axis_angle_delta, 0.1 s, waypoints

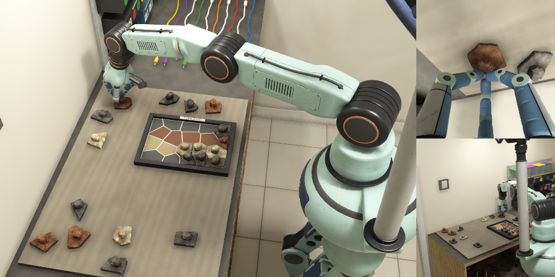R 710 -271 41, 19 -8 -98, 76 64 10, 4, tips 0 -12 144, 7 4 143, -8 4 142. Base. Camera 222 876 1145, 11 -67 -73, -99 -17 1

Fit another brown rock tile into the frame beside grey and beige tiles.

position: -1.9 0.7 0.0; rotation: 0.38 0.93 0.00 4.7; gripper: 0.0; thumb: 0.0 0.0 0.1; index: 0.0 0.0 0.1; middle: 0.0 0.0 0.1
base: 0.0 0.0 0.0
